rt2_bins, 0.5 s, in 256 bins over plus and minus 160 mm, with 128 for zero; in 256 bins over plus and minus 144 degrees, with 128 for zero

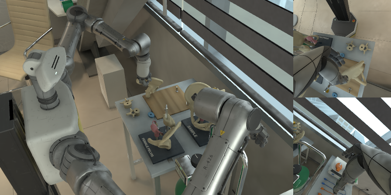R 530 -417 465, 0 0 -100, 100 0 0, 104, tips 9 -10 133, 25 112 135, 7 113 135, -11 113 131. L 539 353 210, 44 44 -78, 47 62 62, 39, tips 14 -23 134, 26 -79 136, 7 -79 136, -11 -43 71. Base. Camera 120 -849 1117, 25 73 -64, 93 -37 -7

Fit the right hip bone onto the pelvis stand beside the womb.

0 128 128 128 128 128 128 0 128 128 128 128 128 128 128 128 128 128 128 128 141 140 105 128 128 128 158 128 128 128 128 128 128 128 128 128 128 128 128 128 128 128
